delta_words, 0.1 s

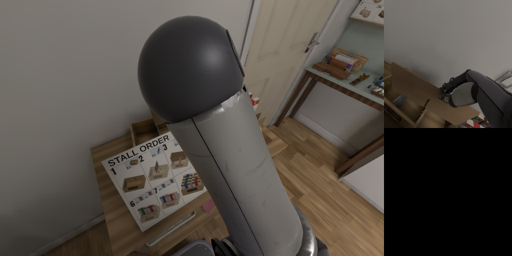R -29 339 464, -33 94 -5, -38 -9 92, 0, tips 13 33 104, 21 44 106, 6 45 105, -8 36 47. Base. Head -29 49. Camera 649, 0 75 66, 100 0 0

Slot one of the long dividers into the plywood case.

R left 58 down 41 near 8 cw 1t502509497i499495498m500498498r500500500 B500500500
